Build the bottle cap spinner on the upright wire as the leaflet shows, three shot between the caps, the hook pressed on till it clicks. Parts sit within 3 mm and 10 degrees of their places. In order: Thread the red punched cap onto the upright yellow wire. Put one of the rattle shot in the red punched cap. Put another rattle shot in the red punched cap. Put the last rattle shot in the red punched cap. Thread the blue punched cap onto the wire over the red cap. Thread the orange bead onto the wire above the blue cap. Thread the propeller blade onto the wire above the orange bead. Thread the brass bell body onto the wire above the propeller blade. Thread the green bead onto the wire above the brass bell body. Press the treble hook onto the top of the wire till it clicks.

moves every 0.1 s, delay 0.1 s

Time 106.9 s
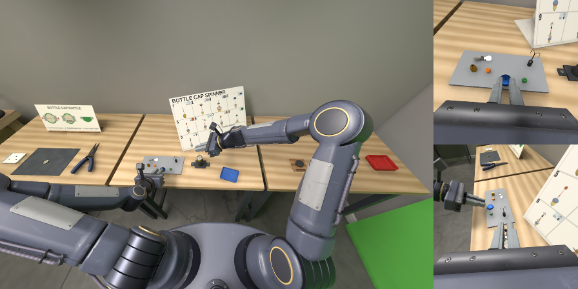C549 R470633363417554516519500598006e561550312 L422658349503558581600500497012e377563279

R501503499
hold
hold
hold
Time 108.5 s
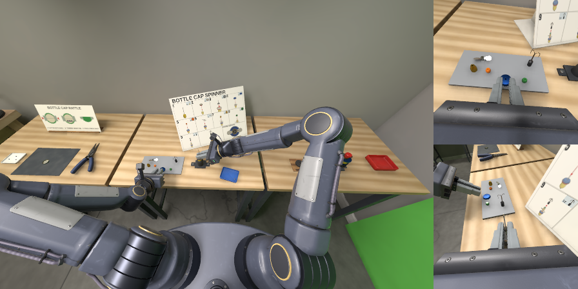C549 R470648363417554516519500598006e564561321 L422658349503558581600500497012e377563279

hold
hold
hold
hold
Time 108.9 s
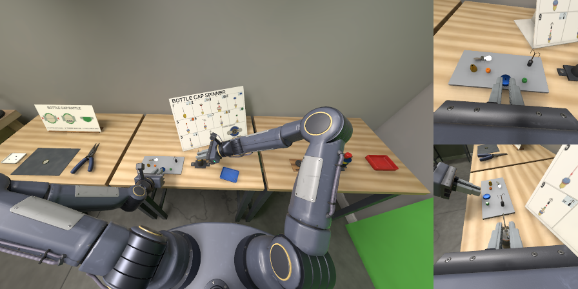C549 R470648363417554516519500598013e564561321 L422658349503558581600500497012e377563279

hold
R507498498
R519496495
R532497490
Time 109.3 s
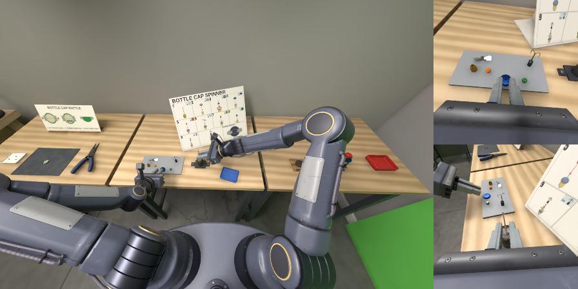C549 R472647362417554516519500598013e565561321 L422658349503558581600500497012e377563279

R542500483500501499500
R547504478500502498500
R549507475500502498500
R547510475500502499500
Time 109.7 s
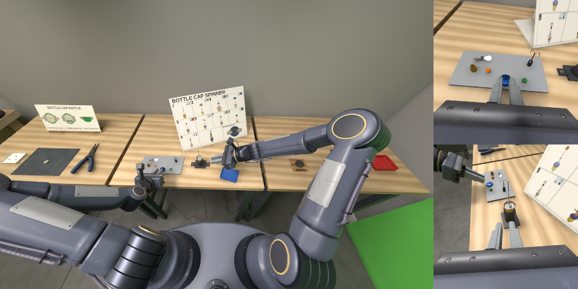C549 R490648355419555518521500598013e576557313 L422658349503558581600500497012e377563279

R547512474499503498500
R542513475499502498500
R536515478499502498500
R527516484499502498500
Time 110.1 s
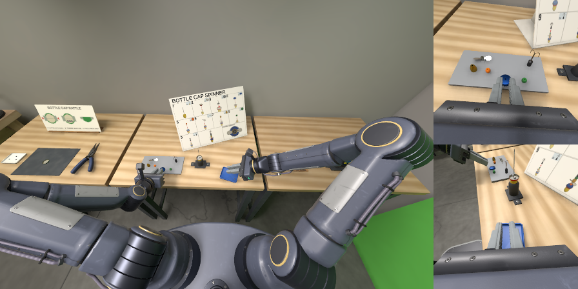C549 R510654344421557520525500597013e587555303 L422658349503558581600500497012e377563280

R518515490500502498500
R509512494
R503505497
hold
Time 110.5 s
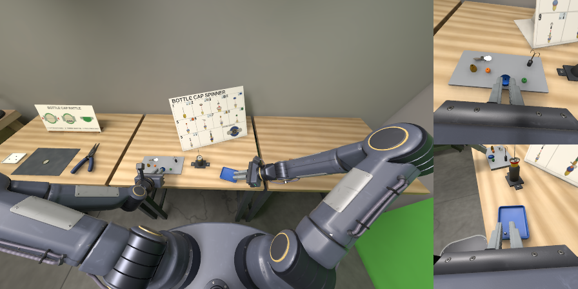C549 R516660340422559522527500596013e592557301 L422658349503558581600500497012e377563279

hold
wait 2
R499500500
hold
hold
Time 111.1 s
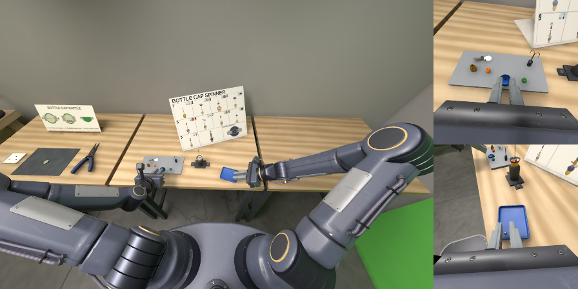C549 R516660340422559522527500596013e592558301 L422658349503558581600500497012e377563280

hold
R500500499
R500502498
R500504498
R500505499
R500505499
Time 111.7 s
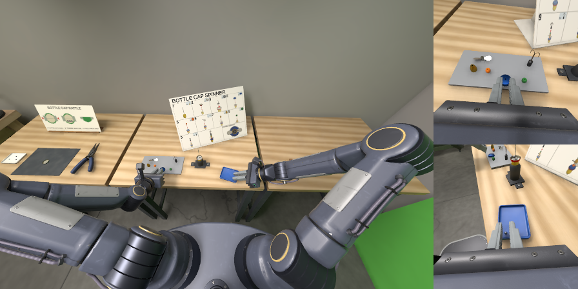C549 R516661340422559522527500596013e593559302 L422658349503558581600500497012e377563279

R500504499
R500504499
R500505499
hold
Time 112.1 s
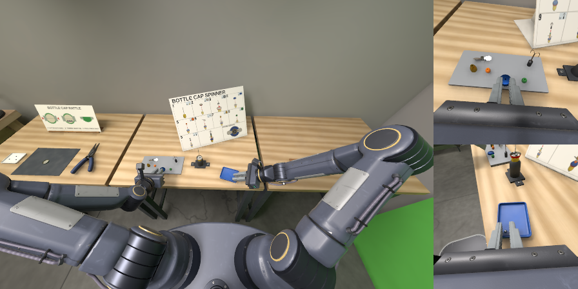C549 R516663340422559522527500596013e594561303 L422658349503558581600500497012e377563279

R501501499
hold
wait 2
R500499499500500500494
hold
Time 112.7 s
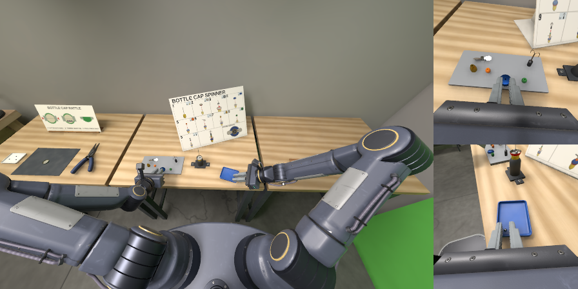C549 R516664340422559522527500596013e594562304 L422658349503558581600500497012e377563279

hold
R500500499
hold
hold
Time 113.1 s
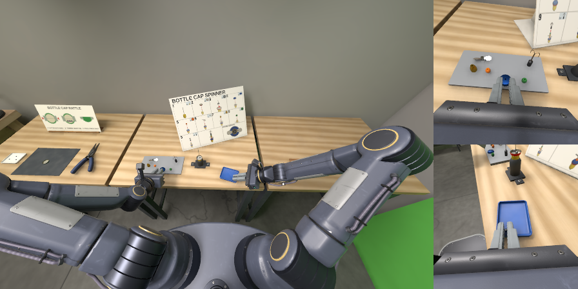C549 R516664340422559522527500596006e594562304 L422658349503558581600500497012e377563280

R498487500500502499500
R494474502499503498500
R483468507499505498500
R470468513499507498500
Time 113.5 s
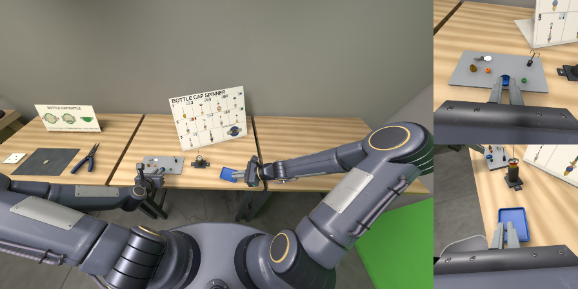C549 R514657341424561524530500595006e591556301 L422658349503558581600500497012e377563280

R460472518499508497500
R458479519499509496500e483496510
R465486516499508497500e493506514
R474493511499505498500e507519518
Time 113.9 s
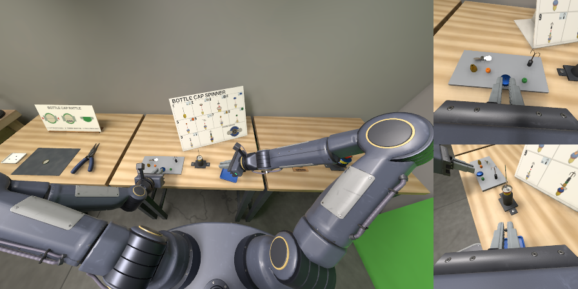C549 R497646349431565532542500591006e583550301 L422658349503558581600500497012e377563280

R478496509499504499500e513528520
R478495511499505499500e507526521
R473496515500507498500e492521525
R468499516499508497500e479516528
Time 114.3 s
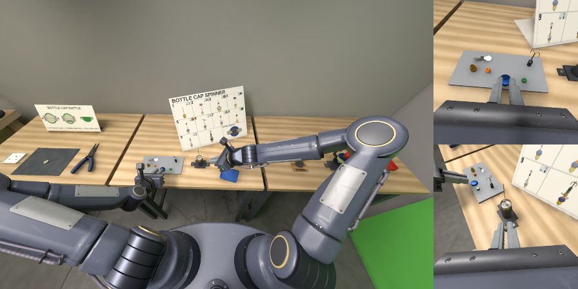C549 R486645354435568535549501587006e585559309 L422658349503558581600500497012e377563279

R473503513499508497500e477513524
R482505509499507498500
R491503504500504499500
hold
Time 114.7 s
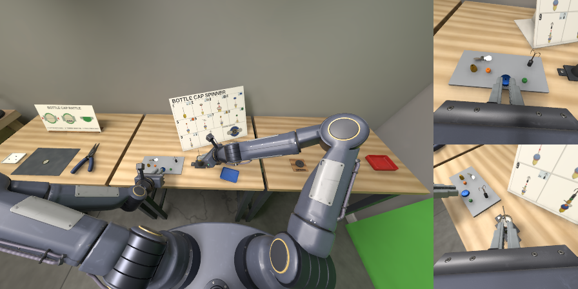C549 R476646360442571541558500581006e577565320 L422658349503558581600500497012e377563279

R501499499
hold
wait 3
R502500499
hold
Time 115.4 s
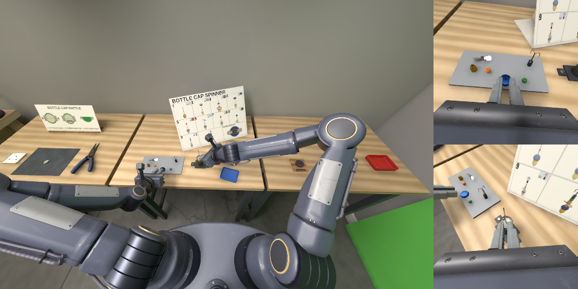C549 R475646360442571541558500581006e576566320 L422658349503558581600500497012e377563279

R501499499
hold
hold
R500500499
R498500500
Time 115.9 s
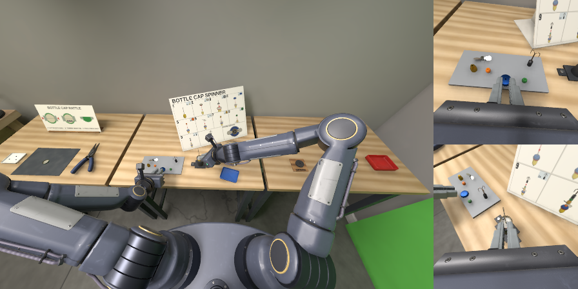C549 R476646360442571541558500581006e576566320 L422658349503558581600500497012e377563279

R497500501
R497501502
R497502502
R496502501
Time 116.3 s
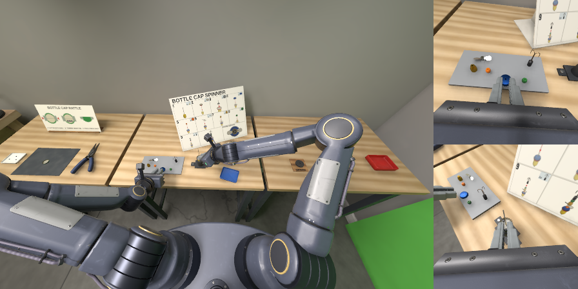C549 R474647361443571541558500581006e575567321 L422658349503558581600500497012e377563279

R497501501
R498502501
R499502500
R500501500
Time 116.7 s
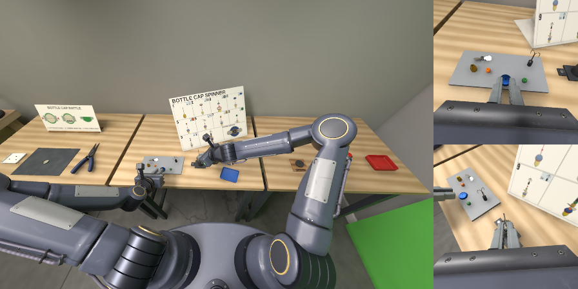C549 R473648362442571541558500581006e573568323 L422658349503558581600500497012e377563279

hold
hold
R501499499500500500525 L501499499500500500488
hold
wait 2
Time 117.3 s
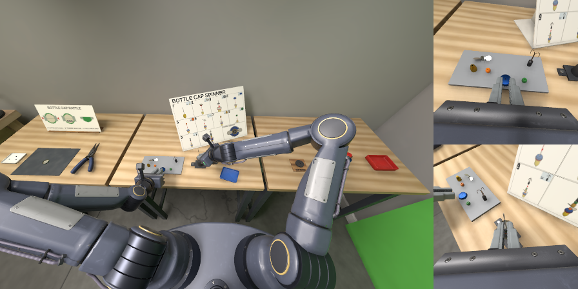C549 R473648362443571541558500581008e573568323 L422658349503558581600500497007e377563279

hold
hold
R501499498
R506493495 L500504501
R513486491501500502500 L501509502
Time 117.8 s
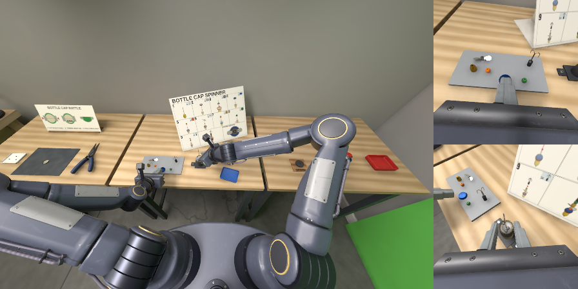C549 R473648362442571541558500581031e573568323 L422658349503558581600500497000e377563279

R521480485503500504500 L501510501
R527476480504500505500 L501509502
R529480479504500506500 L501505508
R527486481504500506500 L501502514
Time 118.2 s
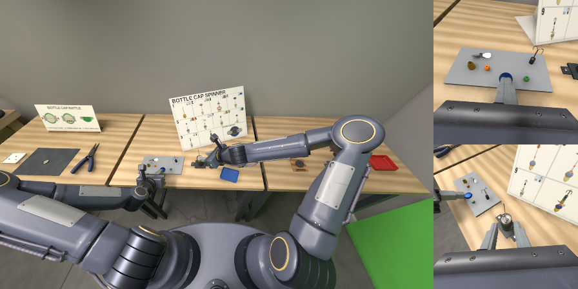C549 R481640356439566544558500581031e583563314 L422662350503558581600500497000e374569282

R521491485504500506500 L502500517
R515494489503500505500 L501499518
R509497494502500503500 L501499518
L501500517
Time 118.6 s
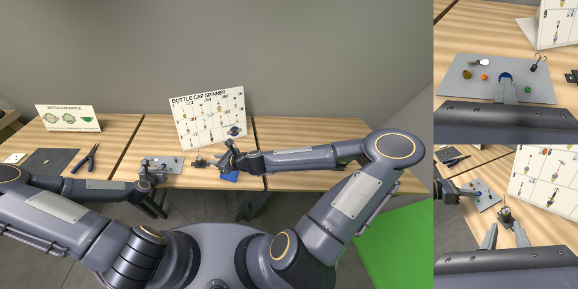C549 R490636349434558548559500581031e597567305 L422663358503558581600500497000e375570287

R500499499 L501500518
L500500518
L500499517
L501499514
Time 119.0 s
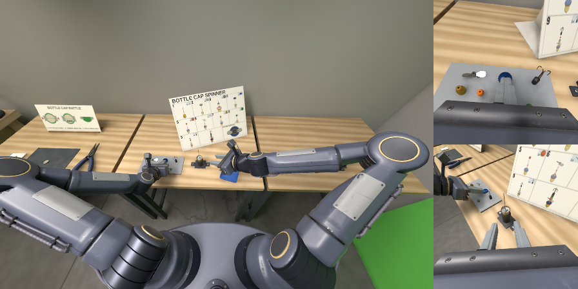C549 R491636349434557548558500581031e598567304 L423663366503558581600500497000e377570292

L501500511
L500500509
L500500507
L500500506
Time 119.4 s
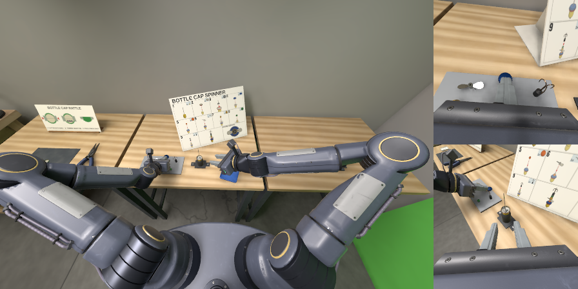C549 R491636349434557548558500581031e598567304 L423663372503558581600500497000e378571295

L501500506
L501499505
L500499505
L500499504
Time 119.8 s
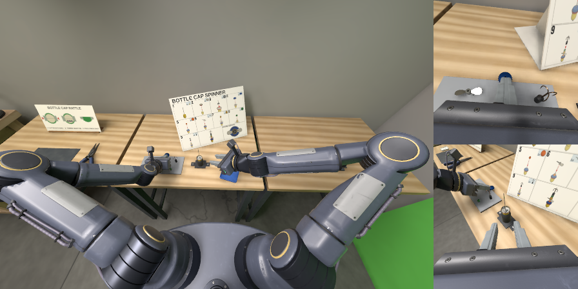C549 R491636349434557548558500581031e598567304 L423663374503559581600500497000e379571296

hold
hold
hold
L500496500500500501540
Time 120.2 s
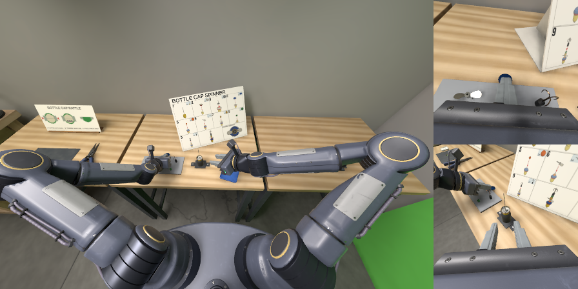C549 R491636349434557548558500581031e598567304 L423663376503558581600500497000e379571297

L500493502499500501540
L501493503498501500540
L500495504497500500540
L500497505496500500540
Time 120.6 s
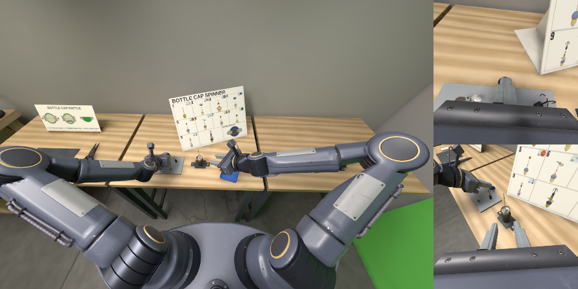C549 R491636349434557548558500581031e598567304 L423661377503560580600500496006e381568297

L501499506496500500529
L500501505496500500500
L500503504496500500500
L500505501496500500500
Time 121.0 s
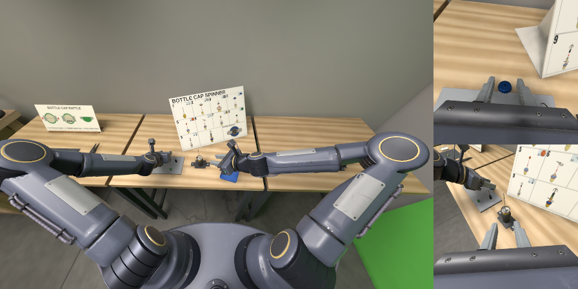C549 R491636349434557548558500581031e598567304 L423661380503565576600500496042e385564298

L500506500496500500500
L500507499496500500500
L500506499497500500500
L500503499
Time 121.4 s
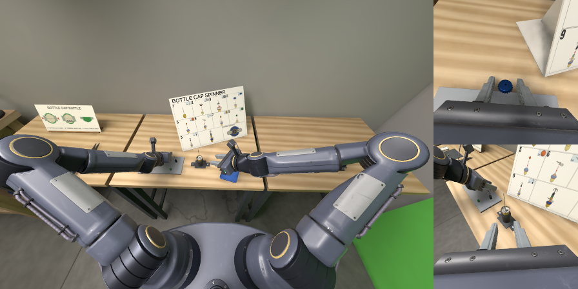C549 R491636349434557548558500581031e598567304 L423664380503570572600500496042e387563301

hold
hold
L501499499500500501486
hold
L500499499500500500500
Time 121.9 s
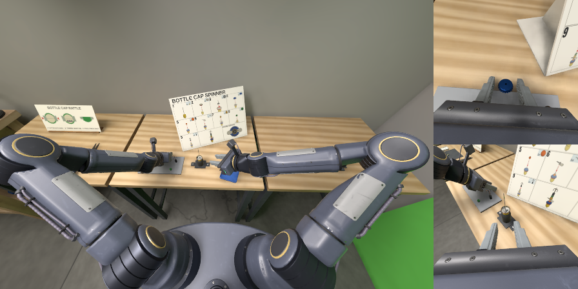C549 R491636349434557548558500581031e598567304 L423665380502570571600500496042e388563302

L500499499
hold
hold
L500499499500500500496
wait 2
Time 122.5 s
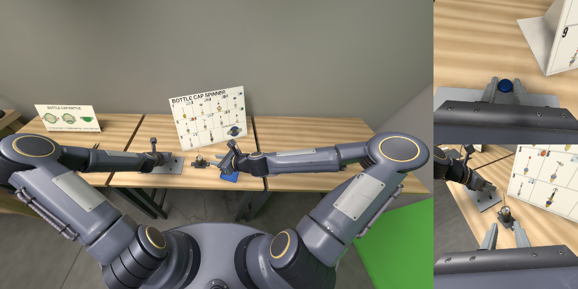C549 R491636349434557548558500581031e598567304 L423665380502570571600500496031e388563302

L501493499
L501485499500502500500
L503477498501506499500
L507472497502510498500
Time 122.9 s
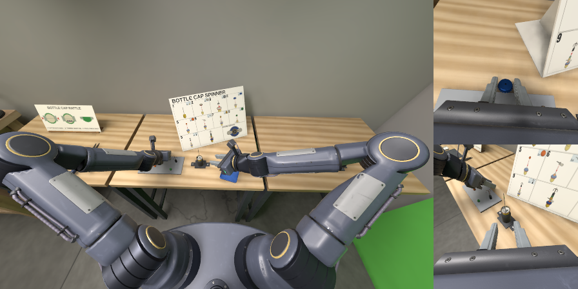C549 R491636349434557548558500581031e598567304 L423661380504570571600500494031e389560300

L513469495503513498500
L517469494503514498500
L521471493504515498500
L525474491504516497500
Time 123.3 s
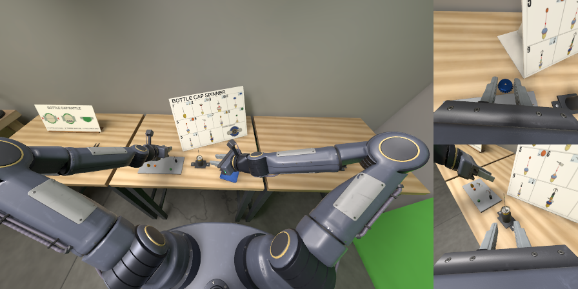C549 R491636349434557548558500581031e598567304 L429648378520567572597498475031e390553290

L527477490504517497500
L528479491504517497500
L530481490504517497500
L531483489504518497500
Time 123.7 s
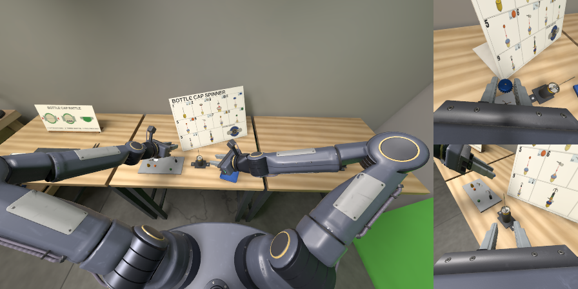C549 R491636349434557548558500581031e598567304 L442638374541562567587496451031e386553282

L532484489504518497500
L532485489504518497500
L533488489504518497500
L533490489503517497500
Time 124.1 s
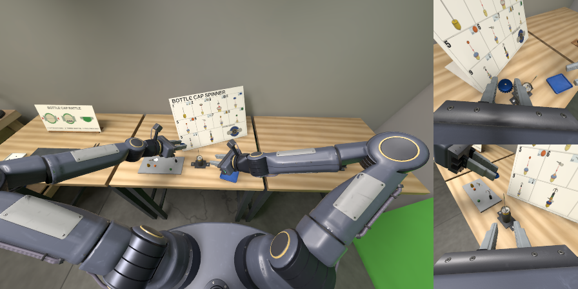C549 R491636349434557548558500581031e598567304 L455631369560556557570496429031e382557281

L532492488503517497500e490518512
L529494489504516497500
L524498491504515497500
L520502492503515498500
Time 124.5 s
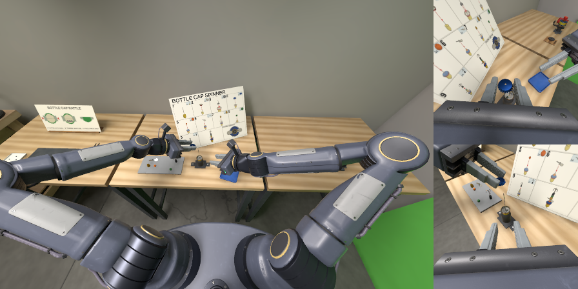C549 R491636349434557548558500581031e598567304 L469629365575550543550498414031e378565286

L513505494502513498500
L508506496502511498500
L503503498502506499500
hold
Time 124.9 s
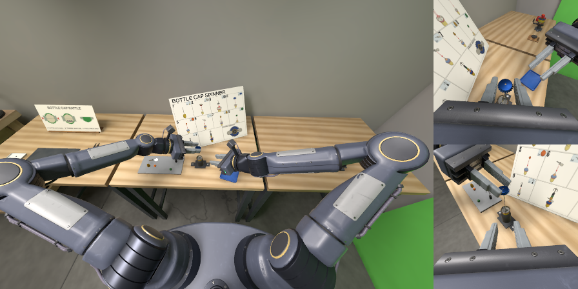C549 R491636349434557548558500581031e598567304 L474631363583547530534500406031e375574292

hold
hold
L500500499
L501502499
L501503499
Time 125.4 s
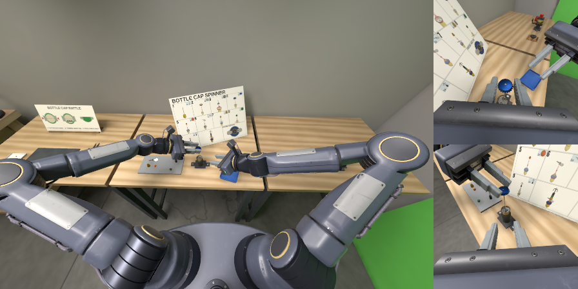C549 R491636349434557548558500581031e598567304 L474631363583547530533500406031e375574293

L501504499
L500504499
L500504499
L500504499
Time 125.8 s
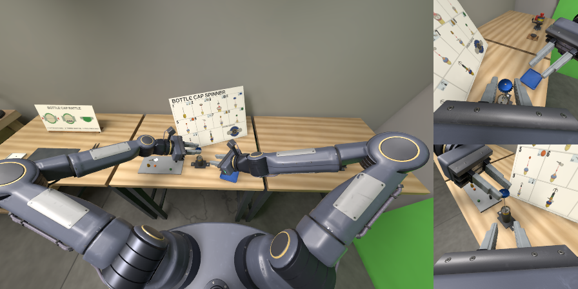C549 R491636349434557548558500581031e598567304 L474633363583547530533500406031e375576293

L501504498
L501504498
hold
hold
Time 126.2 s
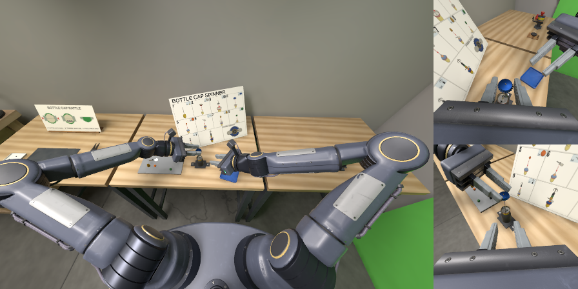C549 R491636349434557548558500581031e598567304 L474635363583547530534500406031e374577294

L500499499
hold
hold
L500509499
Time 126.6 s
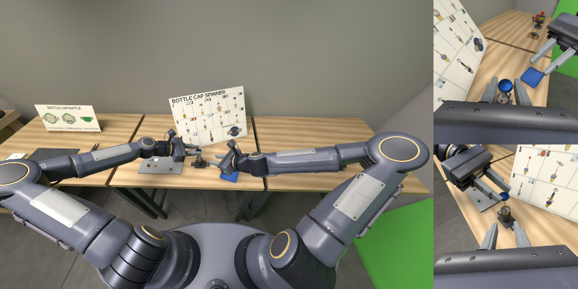C549 R491636349434557548558500581031e598567304 L474635363583547530533500406031e374577294

L501519499
L501523499
L500523500
L500519499
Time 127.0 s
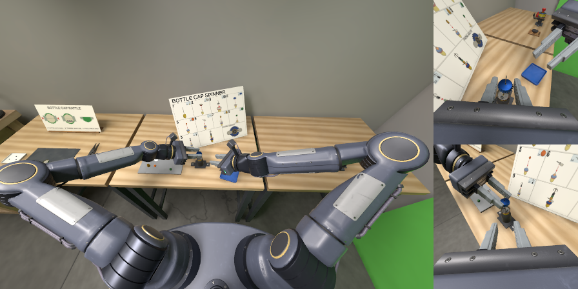C549 R491636349434557548558500581031e598567304 L474642363583546530533500406031e373582296

L500512499
L500506499
hold
hold
